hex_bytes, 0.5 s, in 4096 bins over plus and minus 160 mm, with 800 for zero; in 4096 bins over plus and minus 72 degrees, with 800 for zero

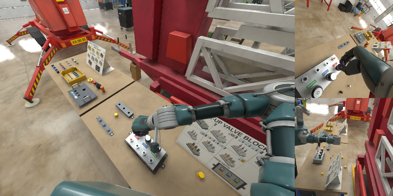R -35 505 193, -1 100 1, -95 -1 30, 2, tips 16 37 124, 24 54 125, 7 55 125, -10 43 56, -22 42 51. Base. Camera 735, 0 76 65, 100 0 0

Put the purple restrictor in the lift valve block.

94C8D0C138058047FBFFF800800800800800800800800800800800800800800800800800800
